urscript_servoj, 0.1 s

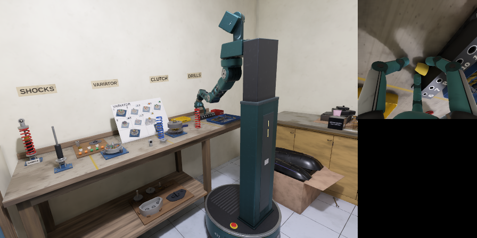R joints 23 51 50 13 -71 155, 626 -221 799, -12 -1 -99, -99 -1 12, 43, tips 0 -29 152, 26 15 153, -26 15 152. Torso joints 575. Base. Camera -662 986 1233, 78 -57 -25, -60 -80 -8
servoj([0.4091, 0.8850, 0.8770, 0.2293, -1.2339, 2.6969])
rq_move(181)
set_thumb([0.000, -0.029, 0.152])
set_index([0.026, 0.015, 0.153])
set_middle([-0.026, 0.015, 0.152])
set_torso([0.575])
set_base([0.000, 0.000, 0.0000])

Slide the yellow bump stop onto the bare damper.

servoj([0.4092, 0.8845, 0.8735, 0.2291, -1.2307, 2.6963])
rq_move(184)
set_thumb([0.000, -0.027, 0.152])
set_index([0.024, 0.013, 0.152])
set_middle([-0.024, 0.014, 0.152])
set_base([0.000, 0.000, -0.0003])
